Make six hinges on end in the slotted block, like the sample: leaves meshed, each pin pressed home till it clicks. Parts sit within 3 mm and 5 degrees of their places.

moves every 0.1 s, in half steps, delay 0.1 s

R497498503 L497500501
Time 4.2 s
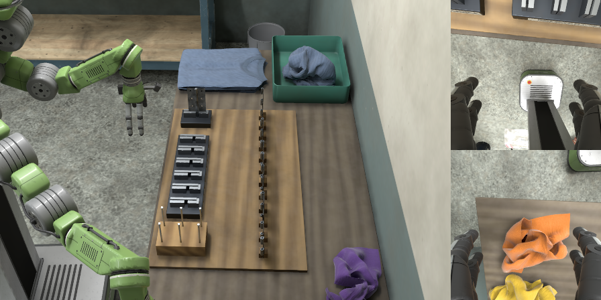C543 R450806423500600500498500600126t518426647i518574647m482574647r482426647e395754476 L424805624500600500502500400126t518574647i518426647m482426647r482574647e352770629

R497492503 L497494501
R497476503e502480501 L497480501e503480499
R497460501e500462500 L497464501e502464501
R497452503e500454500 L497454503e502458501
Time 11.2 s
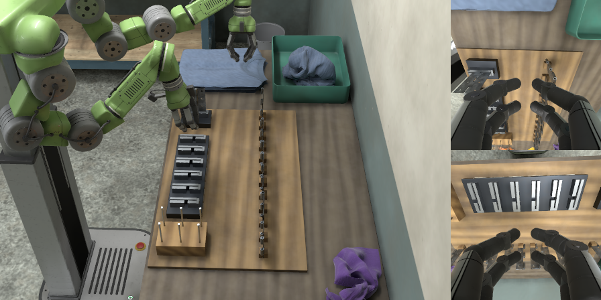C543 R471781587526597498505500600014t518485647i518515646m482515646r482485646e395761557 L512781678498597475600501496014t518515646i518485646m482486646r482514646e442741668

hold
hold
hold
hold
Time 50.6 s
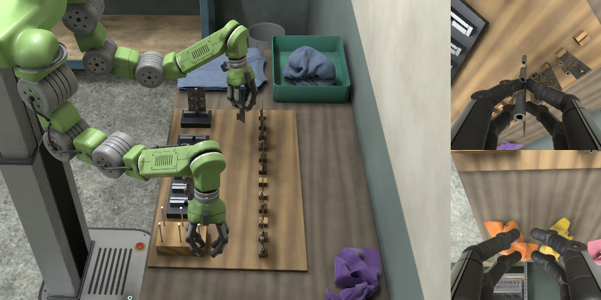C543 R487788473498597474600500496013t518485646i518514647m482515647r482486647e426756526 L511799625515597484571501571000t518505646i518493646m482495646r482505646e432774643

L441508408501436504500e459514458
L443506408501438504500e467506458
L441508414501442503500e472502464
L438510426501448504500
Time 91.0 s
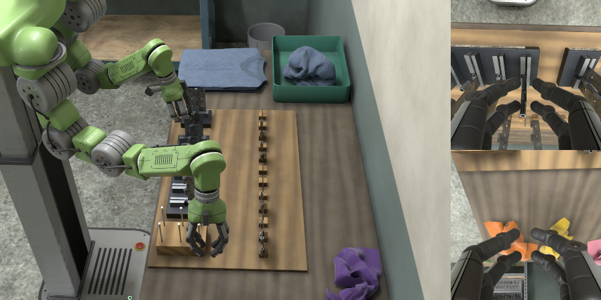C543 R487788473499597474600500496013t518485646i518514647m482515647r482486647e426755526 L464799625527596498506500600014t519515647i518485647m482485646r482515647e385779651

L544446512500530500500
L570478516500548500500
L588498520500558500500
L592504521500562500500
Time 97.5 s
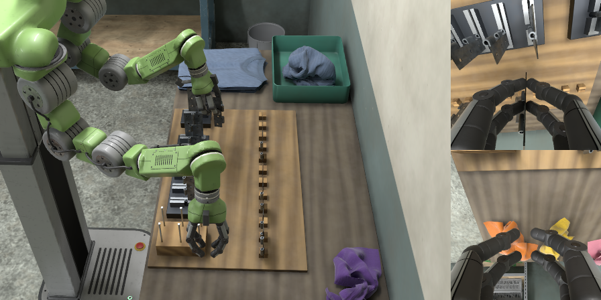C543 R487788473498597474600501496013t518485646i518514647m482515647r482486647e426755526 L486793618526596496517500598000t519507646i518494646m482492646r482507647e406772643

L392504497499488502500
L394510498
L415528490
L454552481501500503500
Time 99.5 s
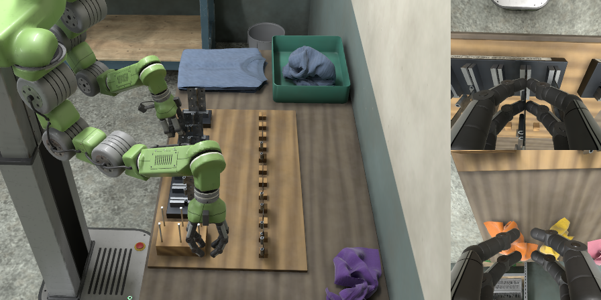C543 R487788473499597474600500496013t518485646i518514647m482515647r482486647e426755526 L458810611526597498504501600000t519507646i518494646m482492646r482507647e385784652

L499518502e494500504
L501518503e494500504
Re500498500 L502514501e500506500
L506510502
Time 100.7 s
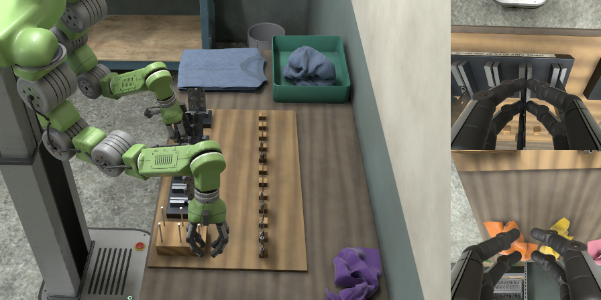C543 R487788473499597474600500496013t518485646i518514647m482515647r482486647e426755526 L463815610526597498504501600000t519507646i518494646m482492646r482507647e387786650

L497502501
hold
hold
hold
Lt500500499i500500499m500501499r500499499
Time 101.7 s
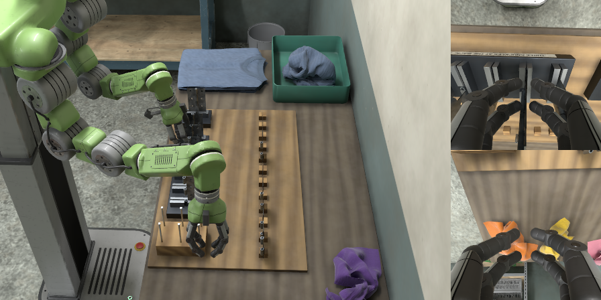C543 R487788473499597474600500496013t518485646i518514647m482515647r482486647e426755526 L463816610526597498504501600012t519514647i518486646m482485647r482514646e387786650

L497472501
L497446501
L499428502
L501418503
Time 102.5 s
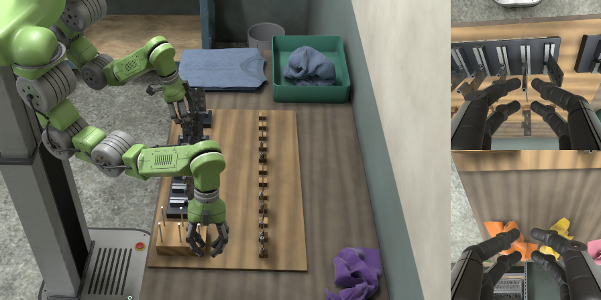C543 R487787473499597474600500496013t518485646i518514647m482515647r482486647e426755526 L469792610525597494521501598013t519515647i518485647m482485646r482515646e396772645

L589506503500562500500
L592504502499562497500
L590504501499562497500
L590506501499562497500
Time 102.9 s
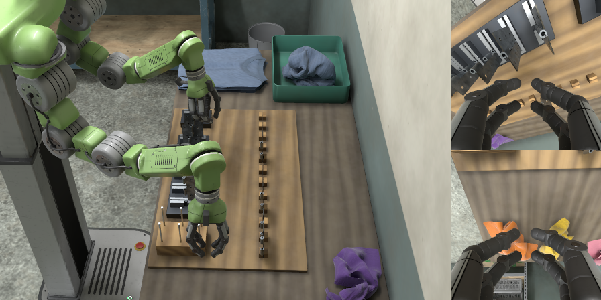C543 R487788473499597474600500496013t518485646i518514647m482515647r482486647e426755526 L487793610520597485557501582013t519515647i518485647m482485646r482515646e407770642

L590504501499562497500
L592504500499562497500
L592504500499562496500
L592506500499562496500
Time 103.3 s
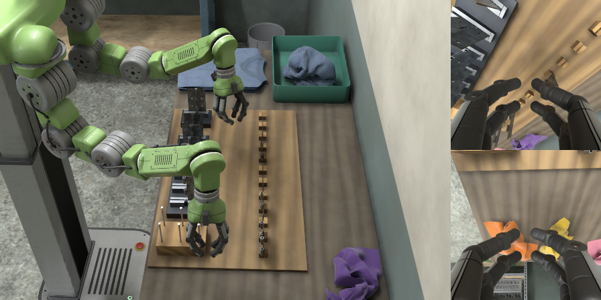C543 R487788473499597474600500496013t518485646i518514647m482515647r482486647e426755526 L506795610511597477588502547013t519515647i518485647m482485646r482515646e427763640

L590506501499562497500
L584504501499558497500
L565502500499544496500
L544500499499530496500
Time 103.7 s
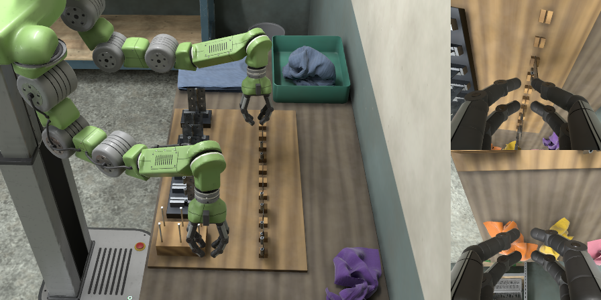C543 R487788473499597474600500496013t518485646i518514647m482515647r482486647e426755526 L526796609499597474600501502013t519515647i518485647m482485646r482515646e451748639

L519500500501516498500
hold
hold
hold
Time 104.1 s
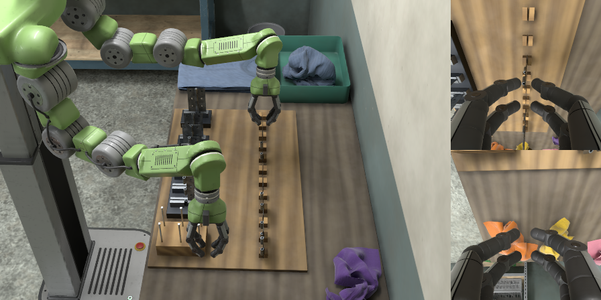C543 R487788473499597474600500496013t518485646i518514647m482515647r482486647e425755526 L529796609498597474600501495013t519515647i518485647m482485646r482515646e454745638

L499520502
L499544502
L499562502499498497500
L497570501
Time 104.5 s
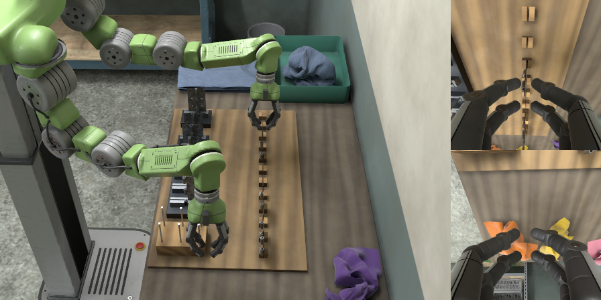C543 R487788473499597474600500496013t518485646i518514647m482515647r482486647e426755526 L529802609498597474600501495013t519515647i518485647m482485646r482515646e454748638

L495574503
L497568503
L497554503500500500500
L497538501
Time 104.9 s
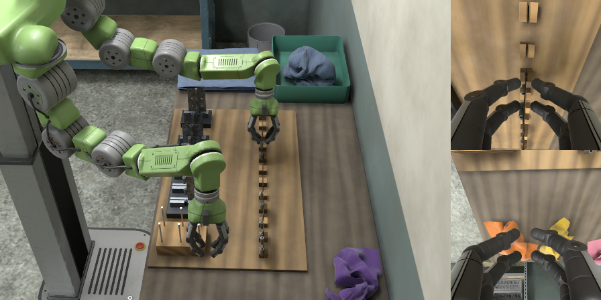C543 R487788473499597474600500496013t518485646i518514647m482515647r482486647e426755526 L529819609499597474600500496013t519515647i518485647m482485646r482515646e453756638

L497518501
hold
hold
hold
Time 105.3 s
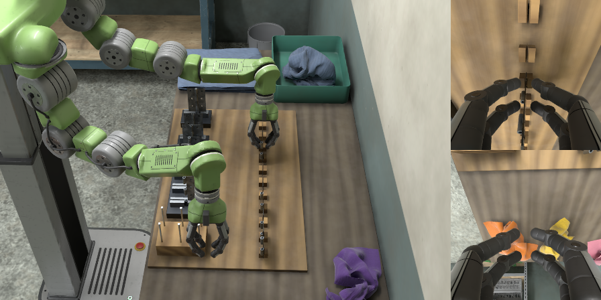C543 R487788473499597474600500496013t518485646i518514647m482515647r482486647e426755526 L529822609499597474600500496013t519515647i518485647m482485646r482515646e453757638

hold
Lt500495500i500505500m500504500r500496500
hold
Lt500495500i500505500m500504500r500496500
Lt500495500i500506500m500504500r500495500
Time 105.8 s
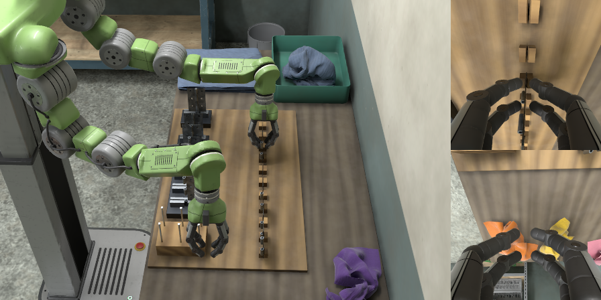C543 R487788473499597474600500496013t518485646i518514647m482515647r482486647e426755526 L529822609499597474600500496005t519510647i518489647m482488646r482512646e453757638

Lt500495500i500505500m500504500
Lt500496500i500505500m500504500r500495500
Lm500505500r500495500
Li500503499m500503500r500498500
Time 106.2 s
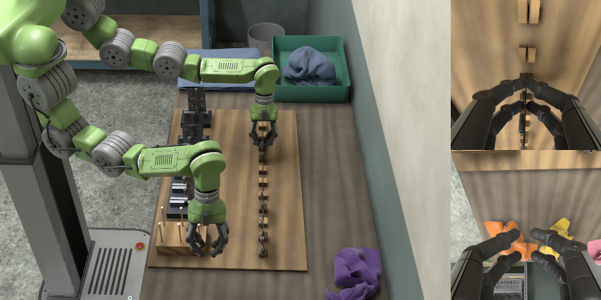C543 R487788473499597474600500496013t518485646i518514647m482515647r482486647e426755526 L529821609499597474600500496000t519506647i518493648m482491647r482508647e453757638

L497484501t500495498i500507497m500505498r500495498
L497458501r500495497
L497430501
L497412501i500507497
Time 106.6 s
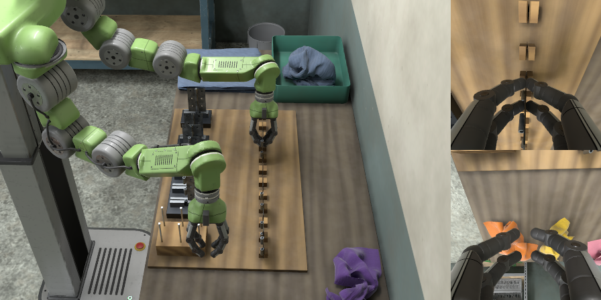C543 R487788473498597474600500496013t518485646i518514647m482515647r482486647e426755526 L529816609499597474600500496000t519506647i518493647m482492647r482507647e453755638

L489408501500492500500r500496498
L473416498500478500500m500504498
L456440494499462502500t500496498i500506497
L442470492499448502500t500497498
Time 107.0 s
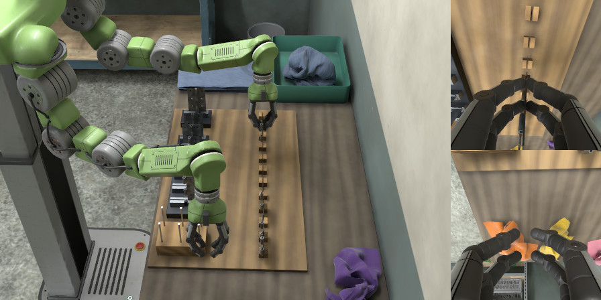C543 R487788473498597474600501496013t518485646i518514647m482515647r482486647e426755526 L527799609502597474600499503000t519506647i518493647m482493647r482507646e450752638

L433490491499438502500
L430496490499436502500
L432498489499436502500i500505497
L432498489499436502500
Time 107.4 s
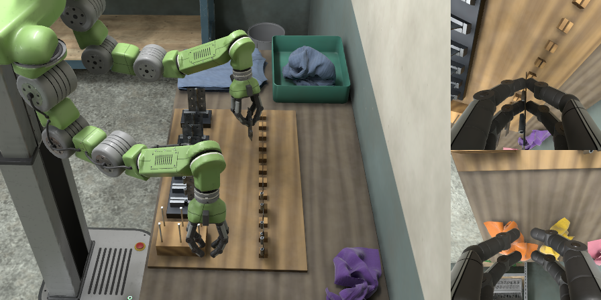C543 R487788473498597474600500496013t518485646i518514647m482515647r482486647e426755526 L513795606514596478587499550000t519506647i518494647m482492646r482507646e432763638

L432498489499436502500t500497498
L432498489499436502500i500505498
L434498489499436502500
L434498489502438501500
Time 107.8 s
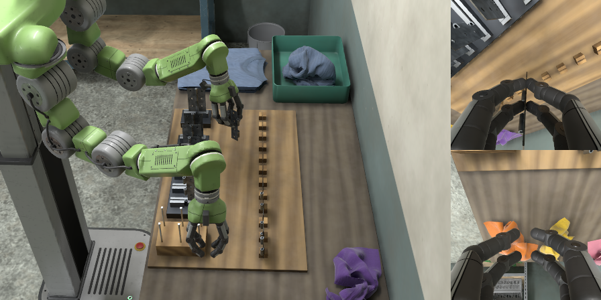C543 R487788473498597474600501496013t518485646i518514647m482515647r482486647e426755526 L501794604522596484559500581000t519506646i518494646m482492646r482507646e422769637

L426498489502438501500
L411498488499440502500
L401500494499452502500i500504498
L393500499499472502500
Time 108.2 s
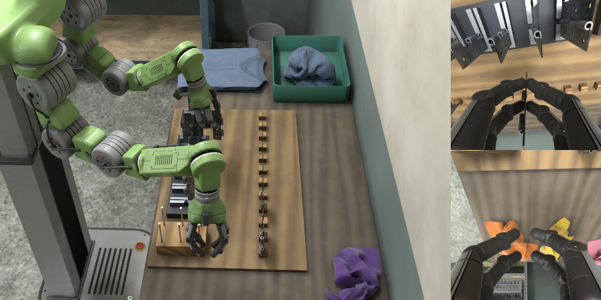C543 R487788473498597474600501496013t518485646i518514647m482515647r482486647e426755526 L482793601526596497513500599000t519506646i518494646m482492646r482507646e406773638

L392504501499488502500
L393510499t500498499
L417528490
Re502502501 L456554480e476516517
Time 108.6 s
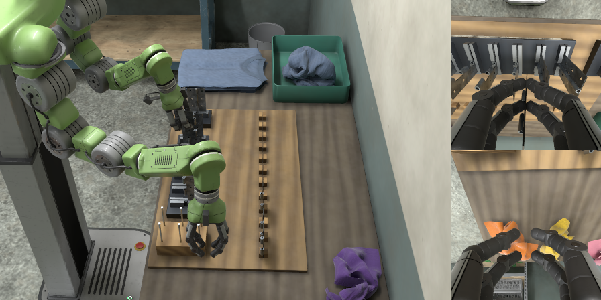C543 R487788473499597474600500496013t518485646i518514647m482515647r482486647e426755526 L460795600527596498504501600000t519506646i518493646m482492646r482507646e393775645

L488564479
L500560487
L499540496500500500500
L497516501
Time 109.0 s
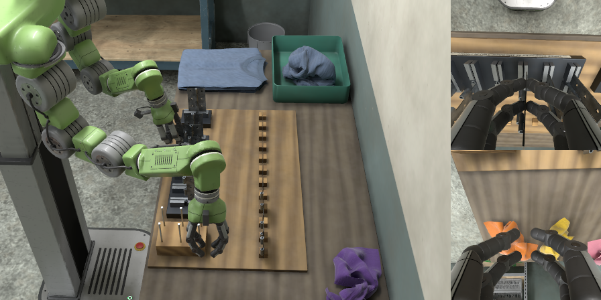C543 R487788473498597474600501496013t518485646i518514647m482515647r482486647e426755526 L457807597526597499504500600000t519506646i518494646m482492646r482507646e391780646

L497502503
hold
hold
hold
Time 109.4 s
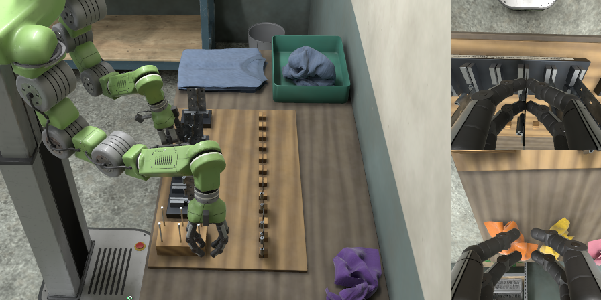C543 R487788473499597474600500496013t518485646i518514647m482515647r482486647e426755526 L457808597526597499504500600000t519506646i518494646m482492646r482507646e391781646

hold
L499500502
hold
hold
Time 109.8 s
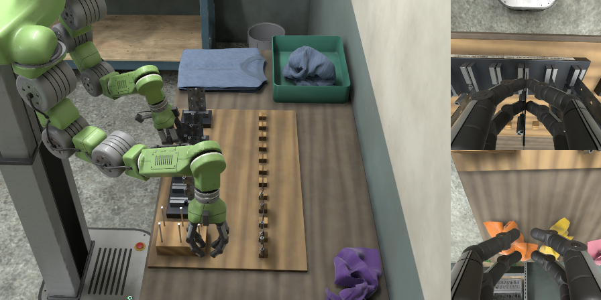C543 R487788473499597474600500496013t518485646i518514647m482515647r482486647e426755526 L458808597526597499504500600000t519506646i518494646m482492646r482507646e391781646

hold
hold
L498500499498500499500
L497502497496500499500
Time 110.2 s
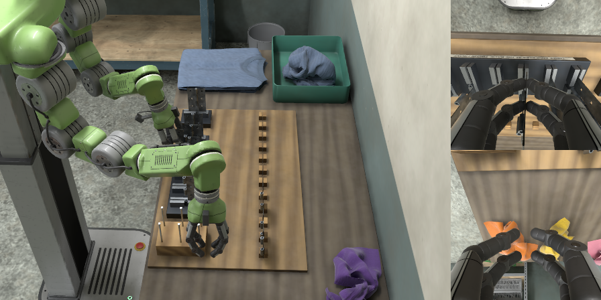C543 R487788473499597474600500496013t518485646i518514647m482515647r482486647e426755526 L457809596526597499504500600000t519506646i518494646m482492646r482507646e391781646

L496504499496500499500
L498506499
L498506499
L497508501
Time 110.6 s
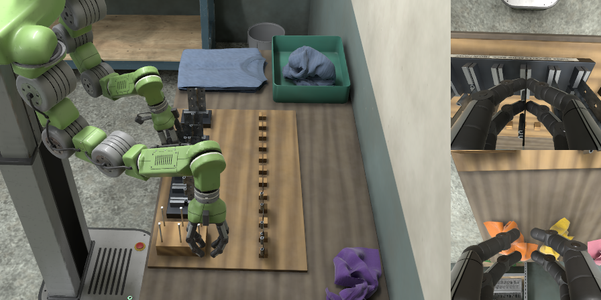C543 R487788473499597474600500496013t518485646i518514647m482515647r482486647e426755526 L457810596526596497504502600000t519506646i518494646m482492646r482507646e391782647

L499512502
L501518503
L501518503
L501514503
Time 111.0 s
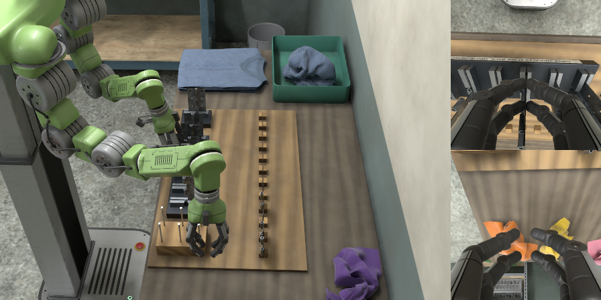C543 R487788473499597474600500496013t518485646i518514647m482515647r482486647e426755526 L458813596526596497504502600000t519506646i518494646m482492646r482507646e391783647

L506510502
L510504501
L510502501
L510500501
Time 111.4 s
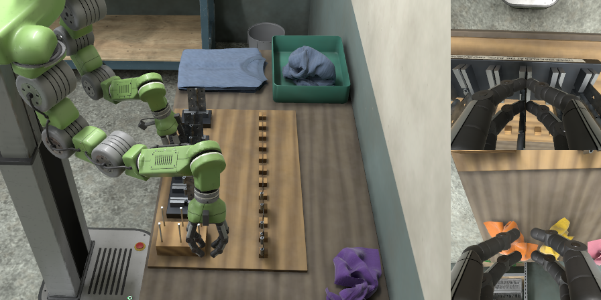C543 R487788473499597474600500496013t518485646i518514647m482515647r482486647e426755526 L460815596526596497504502600000t519506646i518494646m482492646r482507646e392785646

L508500501
L506498502
L503498503i500503498
L501500503
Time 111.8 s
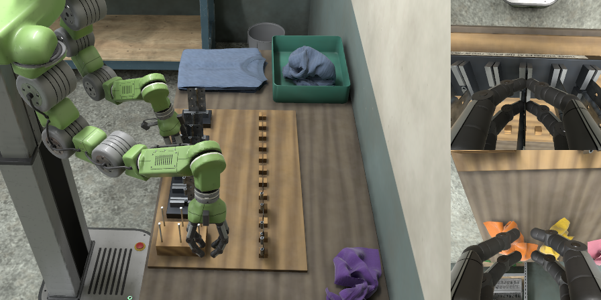C543 R487788473499597474600500496013t518485646i518514647m482515647r482486647e426755526 L462815596526596497504502600000t519506646i518493646m482492646r482507646e392785646

L499502502
L499502502
L499502502i500504499
hold
hold
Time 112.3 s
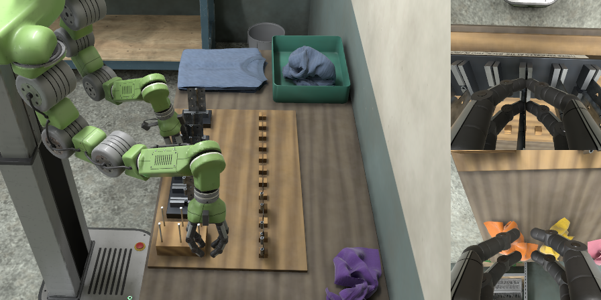C543 R487788473499597474600500496013t518485646i518514647m482515647r482486647e426755526 L462816595527596497504502600000t519506646i518493646m482493646r482507646e392785646

Lt500500499i500502499m500503499r500497499
Lt500504500i500497500m500499500r500501500
Lt500509500i500491500m500494500r500506500
Lt500510500i500489500m500493500r500508500
Li500492500m500493500
Lt500502501i500497501
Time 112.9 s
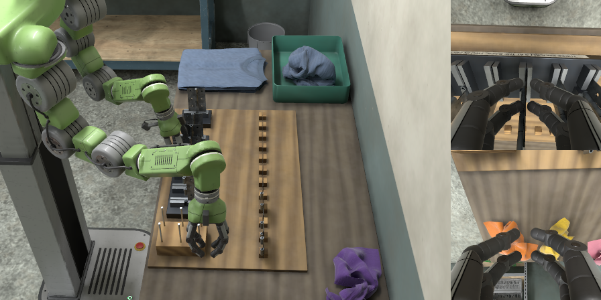C543 R487788473499597474600500496013t518485646i518514647m482515647r482486647e426755526 L462816596526596497504502600015t519516646i518485646m482487646r482513646e393785646

L497486501m500499501
L497460501
L497438501t500499500i500501500m500501500
L497424501
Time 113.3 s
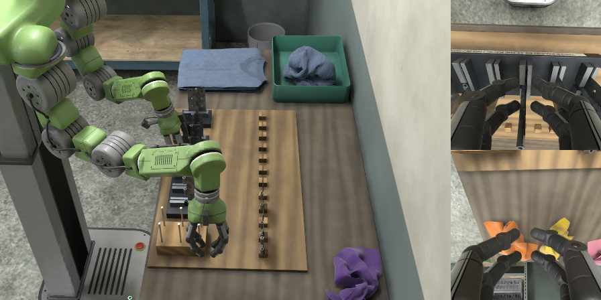C543 R487788473499597474600500496013t518485646i518514647m482515647r482486647e426755526 L462810595527596497504502600017t519517647i518483647m482485647r482515646e394782644

L501418509500504500500
L508418520502508501500t500499500i500501500
R506500513 L521438540505520504500
R519502531 L538468567506534506500
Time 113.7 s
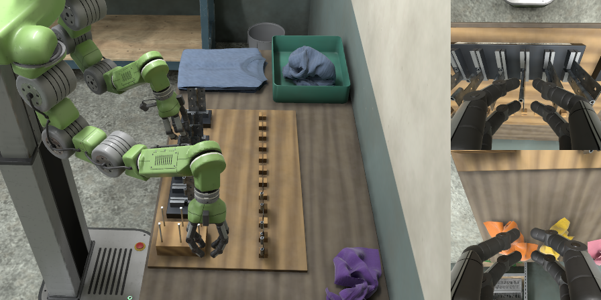C543 R487788473499597474600500496013t518485646i518514647m482515647r482486647e426755526 L463793598526596496509501600015t519516647i518484647m482485647r482515646e396772643

R536506551 L549488585508544507500
R549508570 L553494590510548507500e525486508
R557510579 L553496590510550507500
R557512579501502498500 L554496589509550505500e540486506
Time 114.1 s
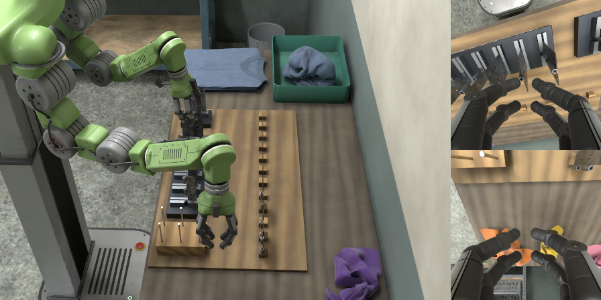C543 R496789485498597474600501496013t518485646i518514647m482515647r482486647e431754531 L474791615519598495541497591015t519515647i518484647m482485647r482515646e401767645

R557512579e516500516 L551494590509548505500e544486508
R557510579 L551494590511548506500
R557508579e524492516 L552492588511548506500e553474513
R557512579 L552494588511550506500
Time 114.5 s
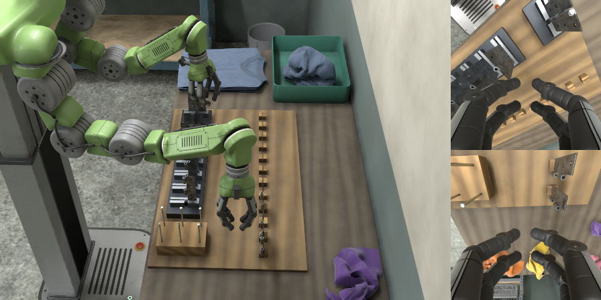C543 R509792501499597474600500495013t518485646i518514647m482515647r482486647e438752537 L485790635512599495571495571015t519515647i518484647m482485647r482515646e411762647

R557512579 L552494588511550506500e561476519
R555510576e526492517 L552494588511548506500e560472521
R548508568 L552494588511548506500
R536504551 L550494585511550506500
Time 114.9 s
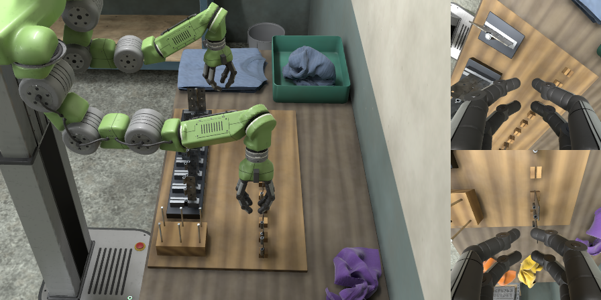C543 R520795516499597474600500495013t518485646i518514647m482515647r482486647e445750542 L496789652506600498589495545015t519515647i518484647m482485647r482515646e421757650

R519502531 L549494585511548506500
R505502512 L548492580509546505500
L541492568508540502500
L530496550508530501500
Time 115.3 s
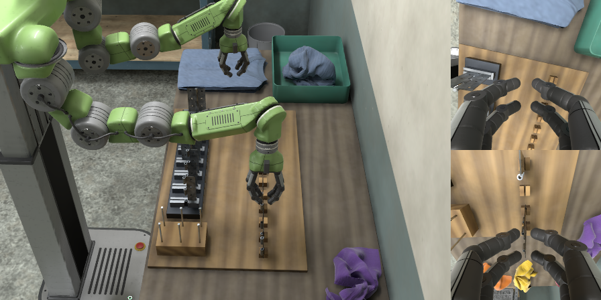C543 R526796524499597474600500495013t518485646i518514647m482515647r482486647e450747546 L507788670501600503599499511015t519515647i518485647m482485647r482515646e433749657

L516498528506518500500
L505498510503508499500
hold
hold
